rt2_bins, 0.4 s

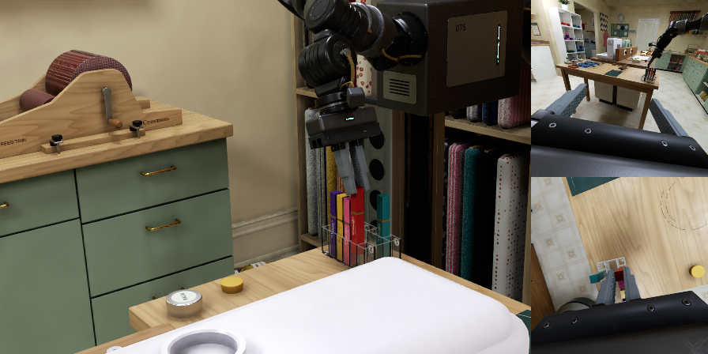R 519 -730 147, 36 -3 -93, -8 -100 0, 15. L 515 -5 227, 37 -93 -7, -92 -35 -16, 110. Camera 1431 -1518 534, -79 53 -29, 57 82 -5

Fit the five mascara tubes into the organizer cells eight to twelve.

0 130 134 153 128 128 128 255 128 128 128 128 128 128 0
